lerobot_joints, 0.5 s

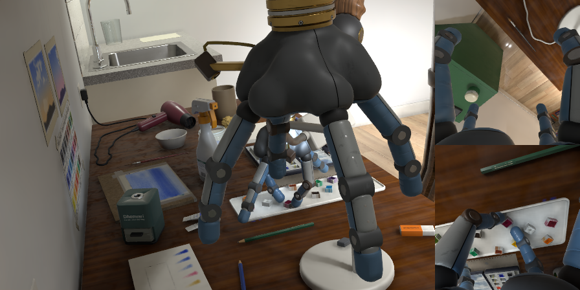R joints -24 18 -23 78 7 -95 104, 532 141 27, 0 0 -100, 53 -85 0, 22, tips 0 -21 179, 146 0 157, 0 21 179, -144 0 160. L joints 2 62 69 72 -56 -99 23, 680 661 288, 0 0 -100, 0 -100 0, 195, tips 0 110 179, 110 0 179, 0 -110 179, -110 0 179. Torso joints 502. Base. Camera 848 1082 526, -17 -93 -34, -97 22 -12
{"right_j1.pos": -23.6, "right_j2.pos": 18.4, "right_j3.pos": -22.9, "right_j4.pos": 77.9, "right_j5.pos": 7.0, "right_j6.pos": -94.8, "right_j7.pos": 104.3, "right_grip.pos": 11, "right_thumb_x.pos": 0.0, "right_thumb_y.pos": -20.7, "right_thumb_z.pos": 179.3, "right_index_x.pos": 145.7, "right_index_y.pos": 0.0, "right_index_z.pos": 157.5, "right_middle_x.pos": 0.3, "right_middle_y.pos": 21.3, "right_middle_z.pos": 179.3, "right_ring_x.pos": -143.7, "right_ring_y.pos": -0.1, "right_ring_z.pos": 159.7, "left_j1.pos": 2.2, "left_j2.pos": 61.9, "left_j3.pos": 69.0, "left_j4.pos": 72.4, "left_j5.pos": -56.4, "left_j6.pos": -99.0, "left_j7.pos": 23.5, "left_grip.pos": 100, "left_thumb_x.pos": 0.0, "left_thumb_y.pos": 109.7, "left_thumb_z.pos": 178.8, "left_index_x.pos": 109.8, "left_index_y.pos": 0.0, "left_index_z.pos": 178.8, "left_middle_x.pos": 0.0, "left_middle_y.pos": -109.8, "left_middle_z.pos": 178.8, "left_ring_x.pos": -109.8, "left_ring_y.pos": 0.0, "left_ring_z.pos": 178.8, "t1.pos": 502.2, "forward.pos": 0.0, "left.pos": 0.0, "turn_left.pos": 0.0}

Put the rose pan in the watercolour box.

{"right_j1.pos": -23.6, "right_j2.pos": 18.4, "right_j3.pos": -22.9, "right_j4.pos": 77.9, "right_j5.pos": 7.0, "right_j6.pos": -94.8, "right_j7.pos": 104.3, "right_grip.pos": 1, "right_thumb_x.pos": 0.0, "right_thumb_y.pos": -11.5, "right_thumb_z.pos": 178.4, "right_index_x.pos": 145.6, "right_index_y.pos": 0.0, "right_index_z.pos": 157.9, "right_middle_x.pos": 0.3, "right_middle_y.pos": 12.7, "right_middle_z.pos": 178.6, "right_ring_x.pos": -145.7, "right_ring_y.pos": -0.1, "right_ring_z.pos": 157.7, "left_j1.pos": 2.2, "left_j2.pos": 61.9, "left_j3.pos": 69.0, "left_j4.pos": 72.4, "left_j5.pos": -56.4, "left_j6.pos": -99.0, "left_j7.pos": 23.5, "left_grip.pos": 100, "left_thumb_x.pos": 0.0, "left_thumb_y.pos": 109.7, "left_thumb_z.pos": 178.8, "left_index_x.pos": 109.8, "left_index_y.pos": 0.0, "left_index_z.pos": 178.8, "left_middle_x.pos": 0.0, "left_middle_y.pos": -109.8, "left_middle_z.pos": 178.8, "left_ring_x.pos": -109.8, "left_ring_y.pos": 0.0, "left_ring_z.pos": 178.8, "t1.pos": 502.2, "forward.pos": 0.0, "left.pos": -0.1, "turn_left.pos": 0.0}
